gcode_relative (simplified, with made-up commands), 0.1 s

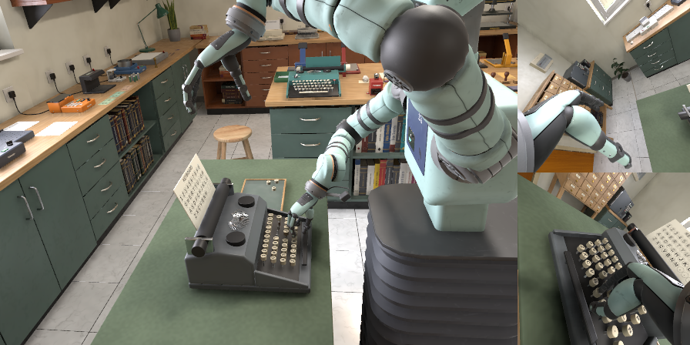R 351 -54 64, 7 5 -100, 83 55 9, 11, tips 13 23 105, 13 56 105, 5 37 62. L 466 240 545, 0 0 -100, -87 -50 0, 81, tips 13 10 103, 18 -89 104, 3 -90 105. Base. Camera 306 888 746, 14 -88 -46, -99 -12 -7

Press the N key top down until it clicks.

T1 G91 G1 X0.0 Y0.0 Z0.0 A0.0 B0.0 C0.0 S11.6
T1 M100 (index) -0.4 0.3 -1.4
